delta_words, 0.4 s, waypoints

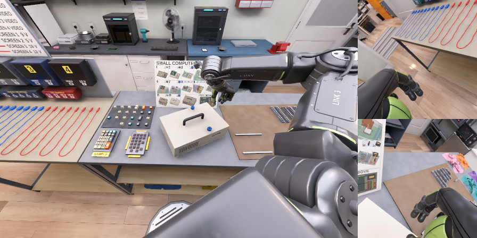R 194 381 458, 0 100 0, 87 0 49, 27, tips 15 26 124, 24 68 125, 6 68 125, -10 41 66, -21 39 59. L -565 354 -11, 0 100 0, 89 0 -46, 39, tips 15 -20 124, 23 -74 126, 6 -74 125, -10 -40 66, -21 -39 60. Base. Head -28 48. Camera 572, 0 74 67, 100 0 0

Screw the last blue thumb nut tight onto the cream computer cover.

R right 20 up 8 near 9 ccw 17 open 1t500500500i500500500m500500500r500500500l501500499 L right 0 open 1t500500500m500500500r500499499l500500499 B500500500
